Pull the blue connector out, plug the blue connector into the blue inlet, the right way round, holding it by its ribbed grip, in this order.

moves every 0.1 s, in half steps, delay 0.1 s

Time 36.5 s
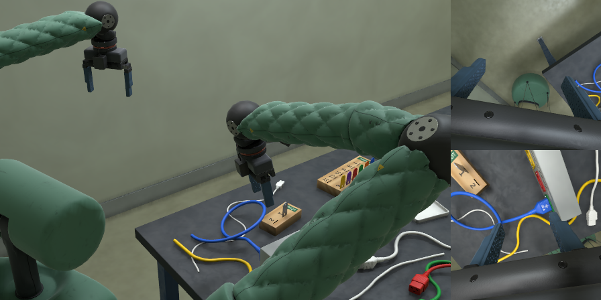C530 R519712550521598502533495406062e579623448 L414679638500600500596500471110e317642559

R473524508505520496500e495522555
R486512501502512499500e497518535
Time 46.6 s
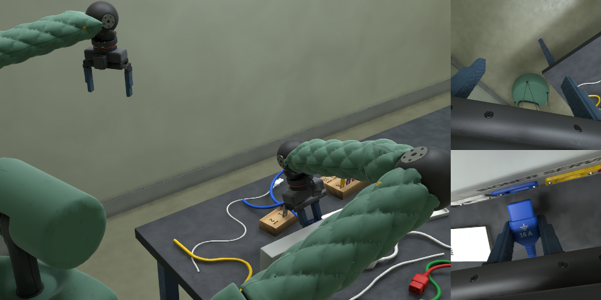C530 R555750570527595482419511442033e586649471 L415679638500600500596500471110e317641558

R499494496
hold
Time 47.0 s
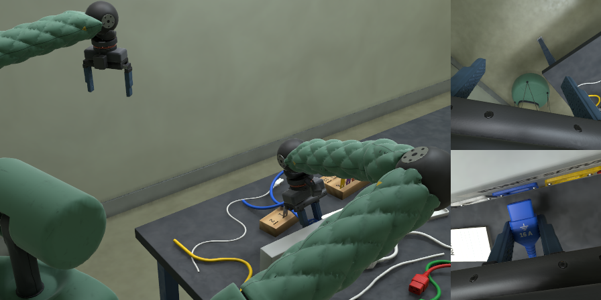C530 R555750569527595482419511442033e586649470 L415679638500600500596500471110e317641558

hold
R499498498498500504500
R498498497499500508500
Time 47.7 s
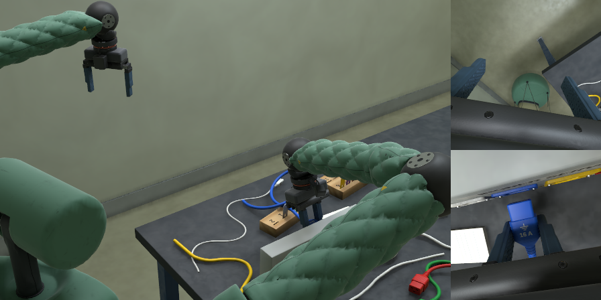C530 R555750569518597481418504443033e589652468 L415679638500600500596500471110e317641558

R499496496499500511500
R498498497500500510500
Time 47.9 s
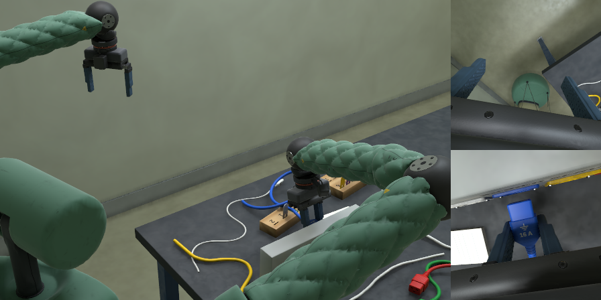C530 R555750569515597481418501443033e589652468 L415679638500600500596500471110e317641558

R498498497
hold
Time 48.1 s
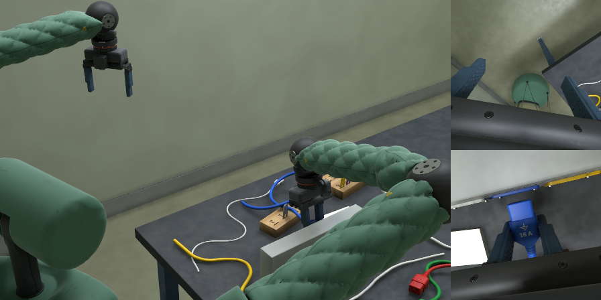C530 R555750569511598481418498443033e591653466 L415679638500600500596500471110e316641558

hold
hold
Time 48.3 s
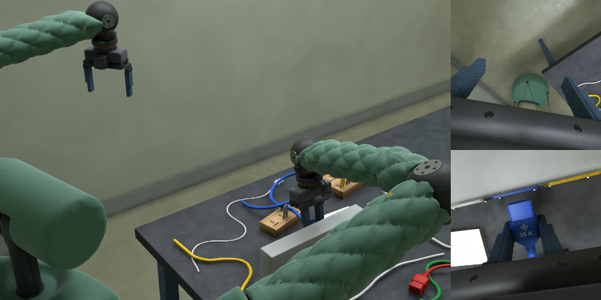C530 R555750569511598481418498443033e591653466 L415679638500600500596500471110e317641558

hold
hold
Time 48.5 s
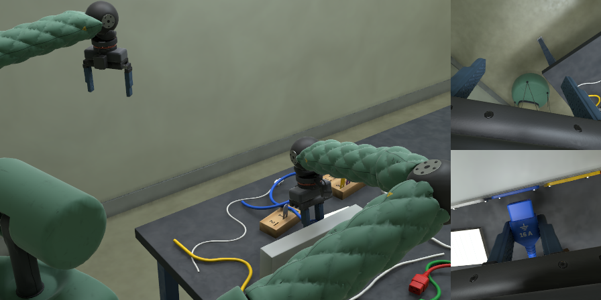C530 R555750569511598481418498443033e591653466 L415679638500600500596500471110e317641558

R499496498
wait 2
R499496496
R502496493502500499500
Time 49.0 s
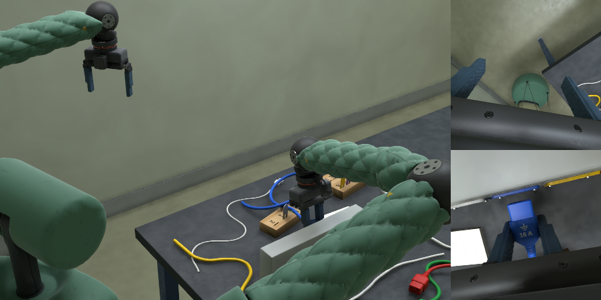C530 R555750569511598481418498443033e591653466 L415679638500600500596500471110e317641558

R507496489
R509496485
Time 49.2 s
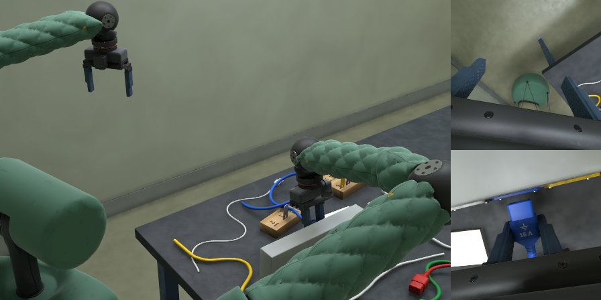C530 R556750569512598482418499443033e591653466 L415679638500600500596500470110e317641558

R508496484e505518503
R506496485e505516503
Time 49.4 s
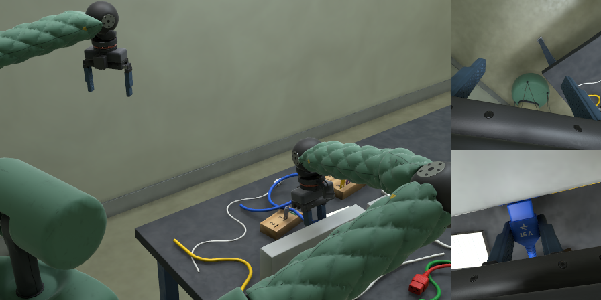C530 R557750567512598482418499443033e592653464 L415679638500600500596500471110e317641558

R506498488e501510507
Re496504514
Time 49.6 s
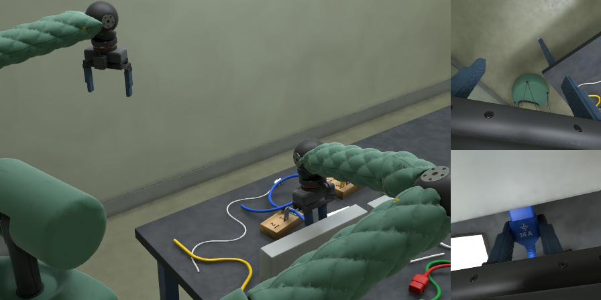C530 R557750566511598482418499443033e593655462 L415679638500600500596500471110e316641558

hold
hold
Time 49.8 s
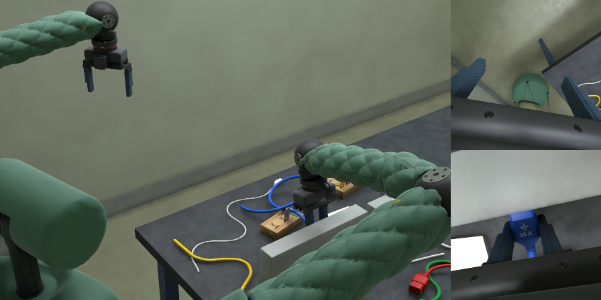C530 R558750566511598482418499443033e593655462 L415679638500600500596500471110e316641558

hold
R504496489
R511496481
R514496476
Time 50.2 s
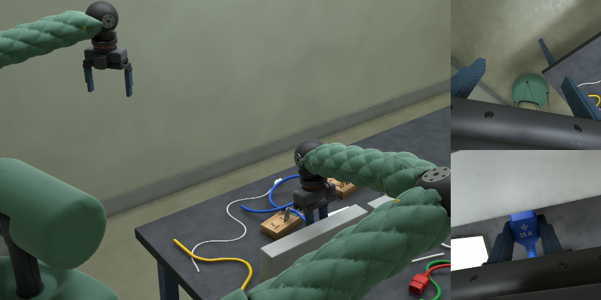C530 R558750566511598483418499443033e593655461 L415679638500600500596500471110e317641558

R514496476
R513496477
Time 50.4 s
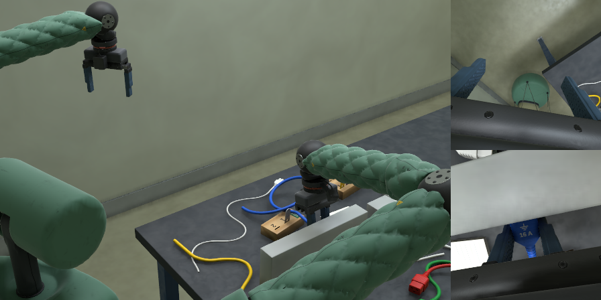C530 R559750564511598483418499443033e594655459 L414679639500600500596500471110e316641558

R513496477
R513498477
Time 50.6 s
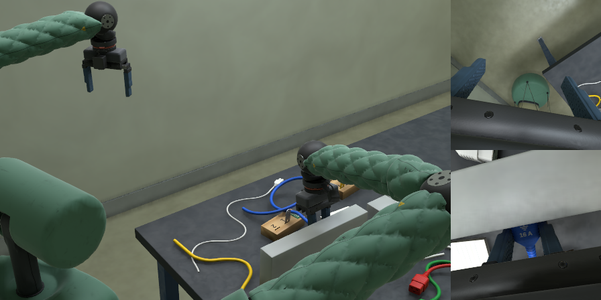C530 R559750564511598484418500442033e595655458 L414679639500600500596500471110e316641558

R511498479
R511498481
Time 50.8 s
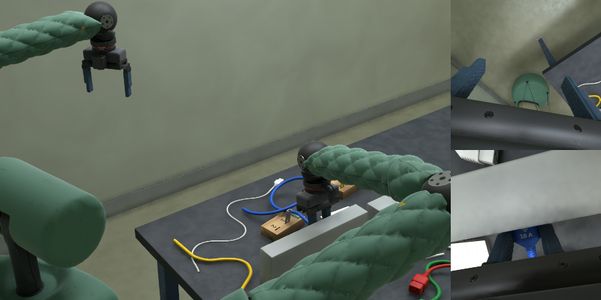C530 R559750563511598484418500442034e595655457 L414679639500600500596500471110e316641558

hold
hold
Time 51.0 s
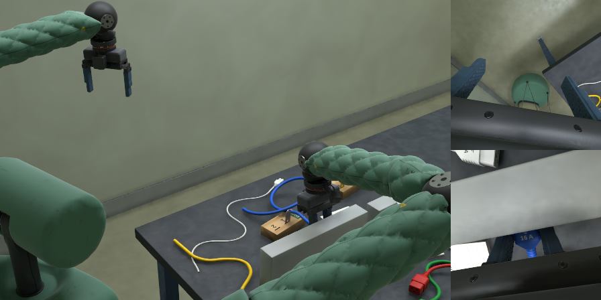C530 R560749563511598484418500442033e595655457 L414679638500600500596500471110e316641558

hold
hold
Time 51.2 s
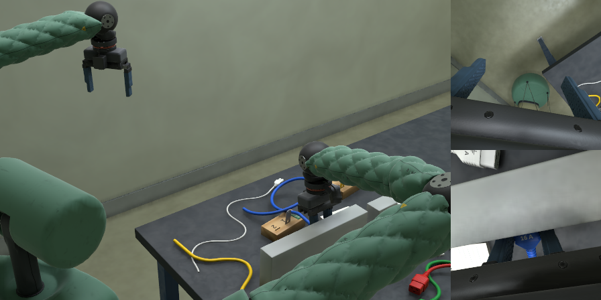C530 R560749562511598484418500442033e595655457 L414679638500600500596500470110e316641558

R504498492
R500498497497500500516
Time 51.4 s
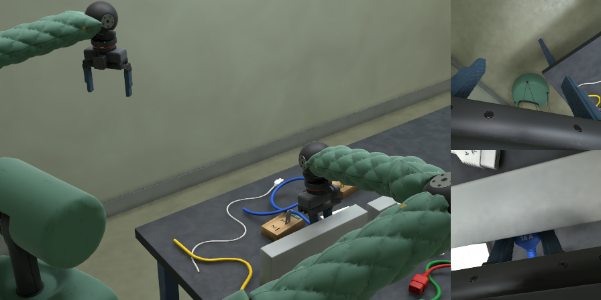C530 R560749562511598484418500442033e595655457 L414679639500600500596500470110e316641558

R499498498
hold
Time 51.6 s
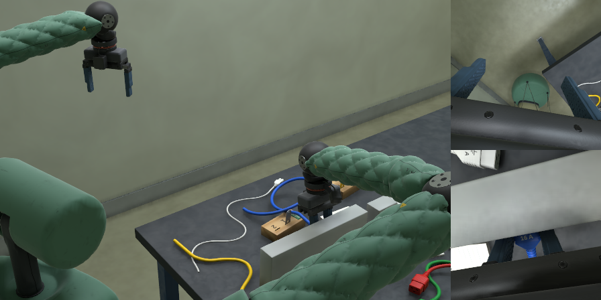C530 R560750562511598483418500443033e595655457 L414679638500600500596500470110e316641558

hold
R498498494497500500500
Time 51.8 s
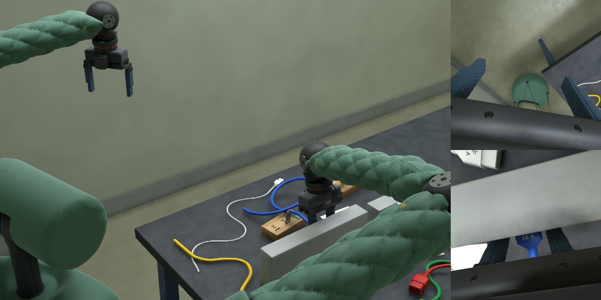C530 R560749563511598483418499443048e595655458 L415679638500600500596500470110e317641558

R496500495495500497500
R496500498491500492500
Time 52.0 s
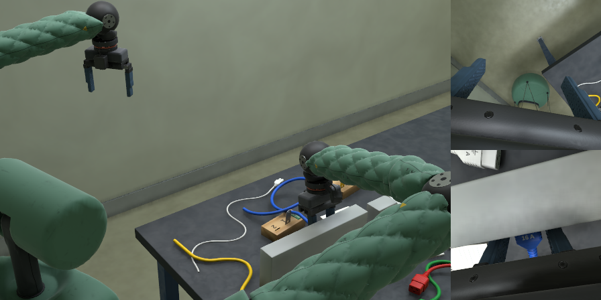C530 R560750563511598482418499443048e595655458 L415679638500600500596500470110e317641558

R496500501488500491500
R495498504488500491500
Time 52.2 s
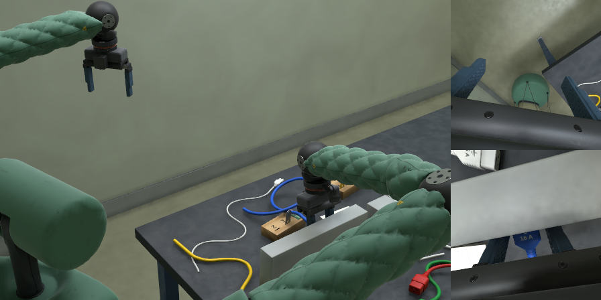C530 R560750562514597480418499443049e593654460 L415679638500600500596500470110e317641558

R495500504491500492500
R497498502492500493500
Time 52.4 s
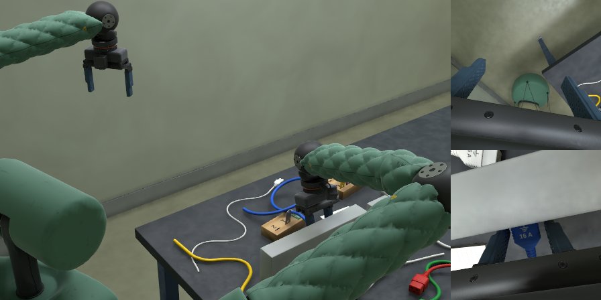C530 R560750563516596475418499443049e591653464 L415679638500600500596500470110e317641558

hold
R498496497498500497500
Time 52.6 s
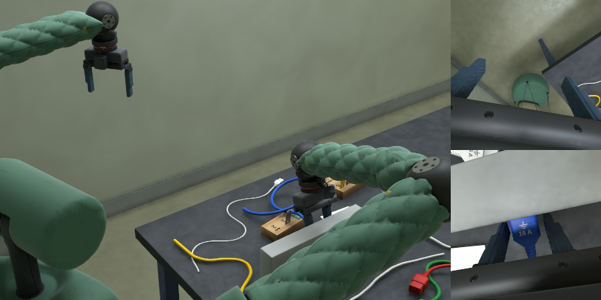C530 R559750563519594473418500443049e590652466 L415679638500600500596500470110e317641558

hold
R499496498500500500460
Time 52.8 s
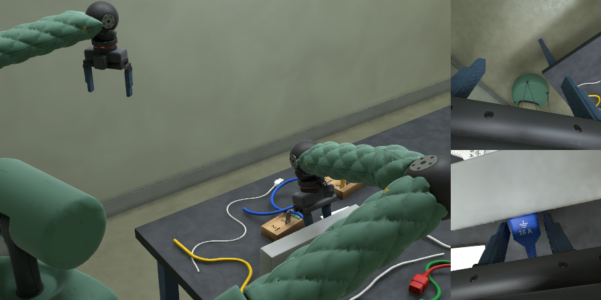C530 R559750563519594472418500443049e589651467 L415679638500600500596500470110e317641558

R499496498500500500460
R499498498500500500460
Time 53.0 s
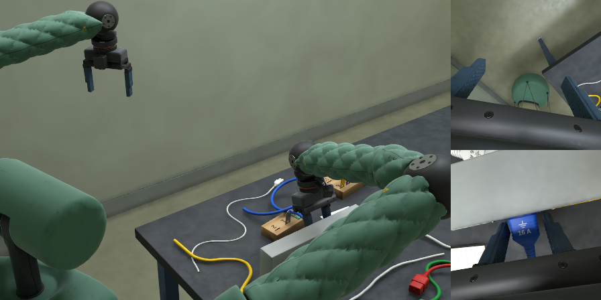C530 R559750563520594472418500443049e589651467 L415679638500600500596500471110e317641558

R497498500500500500460
R499498498500500500490
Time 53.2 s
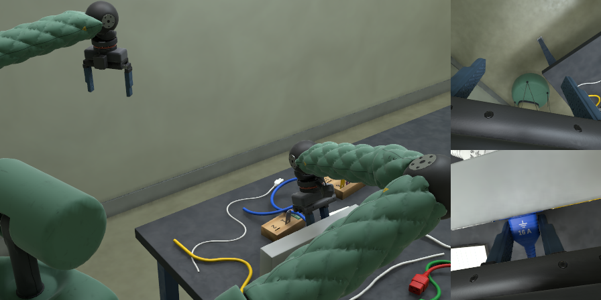C530 R559750563520594472418500443033e589651467 L415679638500600500596500471110e317641558

R499498498500500500490
R499498498501500502490
hold
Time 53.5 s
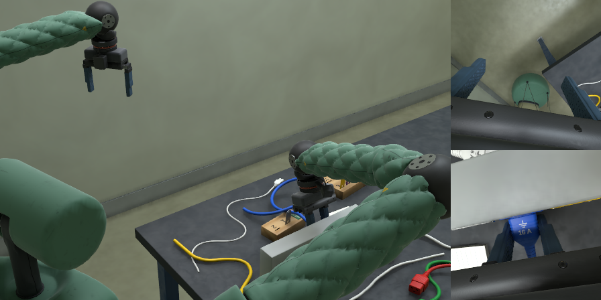C530 R559750563520594472418500443033e589651467 L415679638500600500596500471110e317641558

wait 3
R502498493
R506498488
R508498484500500500500
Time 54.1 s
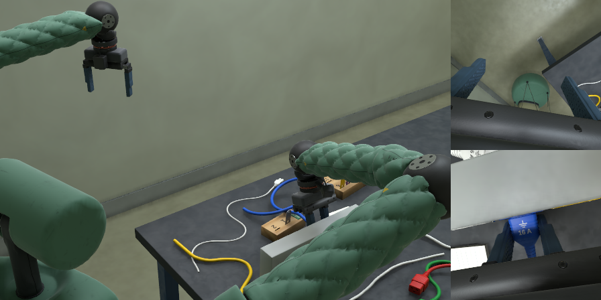C530 R559750563520594472418500443033e589651467 L414679638500600500596500471110e317641558

R509498483e505514503
R509498483
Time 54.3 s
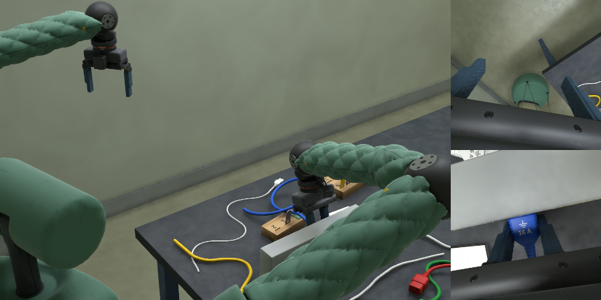C530 R559750563519594472418500443033e590652466 L414679639500600500596500471110e316641558

R511498481
hold
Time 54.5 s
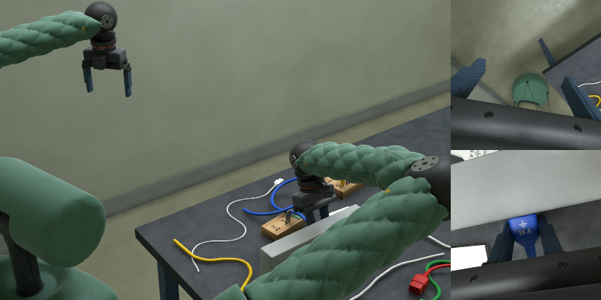C530 R559750563519594473418500443033e590652466 L414679639500600500596500471110e316641558

hold
hold
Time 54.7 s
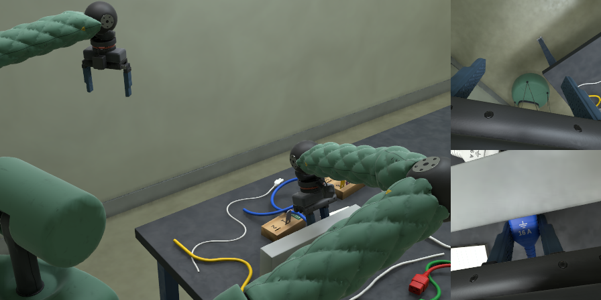C530 R559750563519594473418500443034e590652465 L414679639500600500596500471110e316641558

R509498483
hold
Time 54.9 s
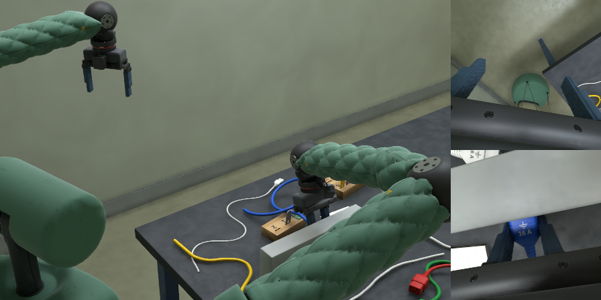C530 R560750563519594473418500443034e591652465 L414679639500600500596500471110e316641558

hold
R504498489
R501498494
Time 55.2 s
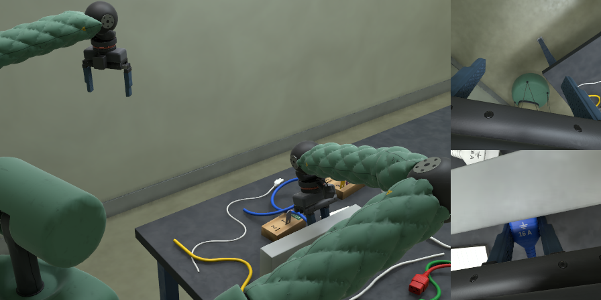C530 R560750563519594473418500443033e591652465 L414679639500600500596500471110e316641558

R497498500
R497498502
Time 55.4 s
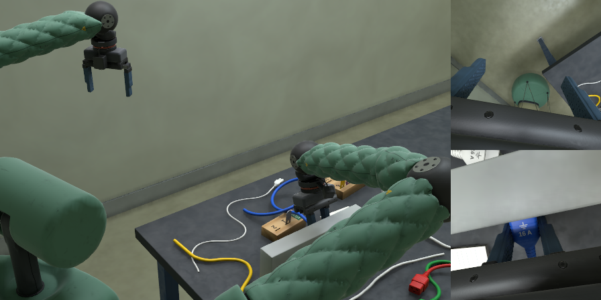C530 R560750563519594473418500443033e590652465 L414679638500600500596500470110e316641558

hold
hold
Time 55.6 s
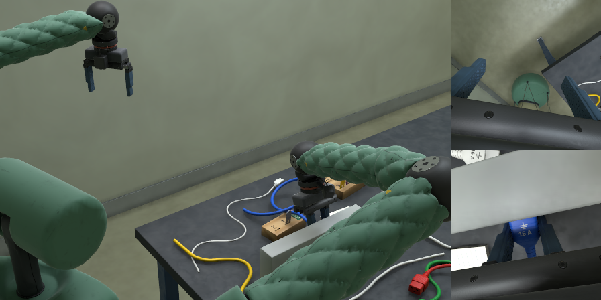C530 R560750563520594472418500443033e590652466 L415678638500600500595500470110e317641558

R499498498
R500498497500500500524
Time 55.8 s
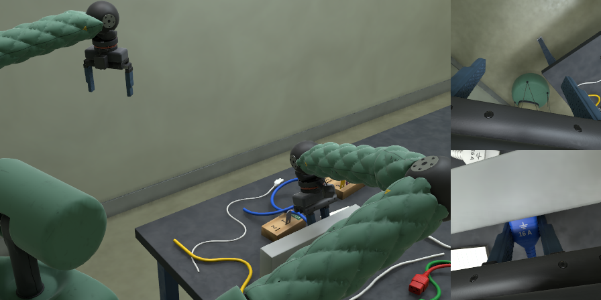C530 R560750563520594472418500443033e589652467 L415679638500600500596500470110e317641558

hold
hold
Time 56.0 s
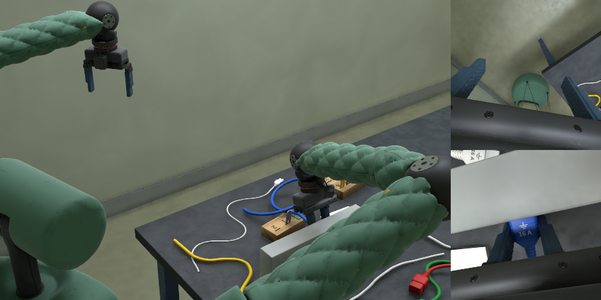C530 R560750563520594472418500443033e589652467 L415679638500600500596500470110e317641558

hold
R499492498
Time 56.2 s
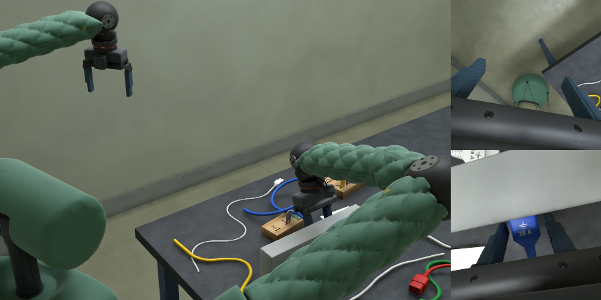C530 R560750563520594472418500443057e589652467 L415679638500600500596500471110e317641558

R494474502
R489450511500500500508
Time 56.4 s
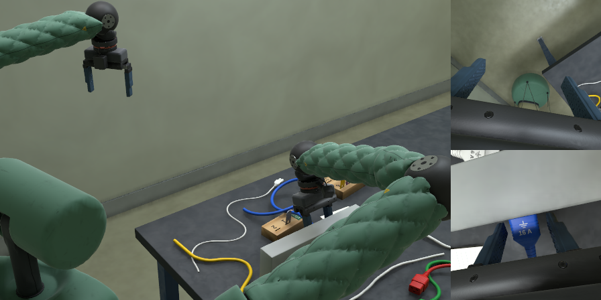C530 R560750563520594472418500443057e589652467 L415679638500600500596500471110e317641558

R482428522e479484525
R478416527500500500515e475480527
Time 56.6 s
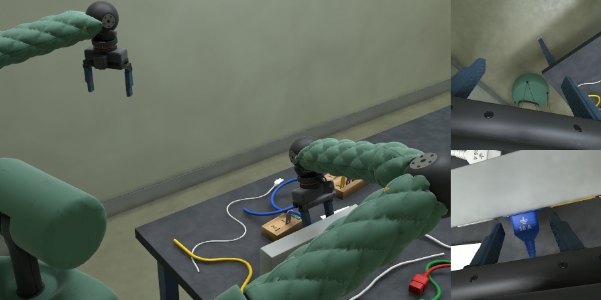C530 R558744565519594472418500443065e588648467 L415679638500600500596500471110e317641558

R475408533e469474532
R473402534500500500508e464468536
